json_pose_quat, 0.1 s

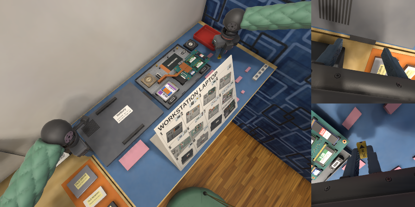R 611 -671 76, 0 0 -100, -55 -84 0, 17. L 730 115 67, 0 0 -100, -100 0 0, 80. Base. Camera 401 -6 793, 31 -29 -90, -71 -70 -2
{"right": {"position": [0.611, -0.671, 0.076], "rotation": [0.000, 0.958, -0.287, 0.002], "gripper": 0.017}, "left": {"position": [0.730, 0.115, 0.067], "rotation": [0.001, -0.707, 0.707, -0.001], "gripper": 0.080}, "base": [0.000, 0.000, 0.000]}

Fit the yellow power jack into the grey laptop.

{"right": {"position": [0.639, -0.661, 0.076], "rotation": [0.000, 0.932, -0.361, 0.001], "gripper": 0.000}, "left": {"rotation": [0.001, -0.707, 0.707, -0.002]}}
